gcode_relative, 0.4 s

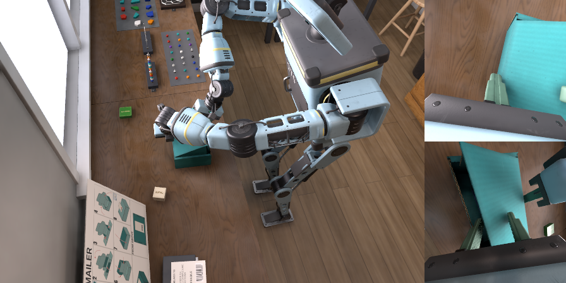R 475 -14 112, 46 12 -88, 89 -3 46, 49. L 596 -3 75, 0 -30 -96, -100 2 -1, 0. Base. Camera 599 837 1252, -12 -55 -82, -98 18 3

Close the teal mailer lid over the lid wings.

T1 G91 G1 X-8.9 Y0.3 Z-8.6 A0.2 B6.6 C0.6 S60.4
